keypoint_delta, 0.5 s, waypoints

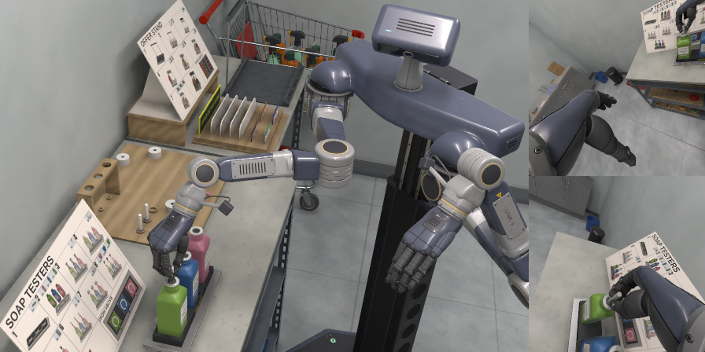R -138 1078 1150, 4 100 -9, -67 -4 -74, 0, tips 15 41 124, 24 58 126, 6 52 124, -10 43 57, -22 42 52. L 352 906 1008, 0 100 0, 80 0 60, 96, tips 15 12 123, 21 -106 124, 4 -106 125, -13 -107 122, -28 -104 102. Base. Camera 1286, 4 57 82, 100 -6 0

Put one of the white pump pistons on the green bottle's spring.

R500500500517501519483499481t500486500i500510499m501516501r500498509l501498508 L500500501 B500500500
